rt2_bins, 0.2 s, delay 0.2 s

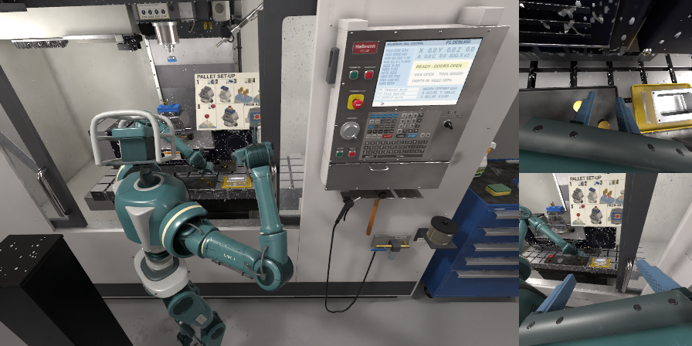R 334 -210 1453, 52 76 -39, 85 -50 17, 110. L 448 332 1051, 49 32 -81, 53 -84 0, 36. Base. Camera -171 -826 1886, 55 63 -55, 74 -67 -3

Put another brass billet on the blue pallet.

0 128 128 128 128 128 128 0 121 134 129 128 128 104 172 128 128 128
